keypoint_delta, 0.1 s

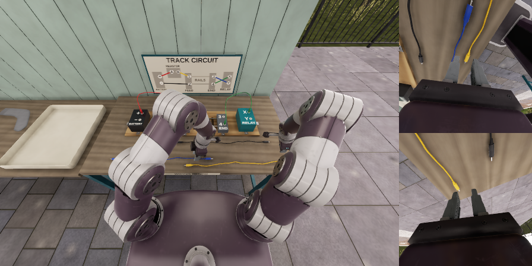R 457 664 382, 35 93 9, 15 -15 98, 29. L -19 686 345, -22 97 -4, 16 0 -99, 29. Base. Camera 780, 0 81 59, 100 0 0

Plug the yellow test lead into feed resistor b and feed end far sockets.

R505526480517493490505501492 L504518488470492501475492502 B500500500
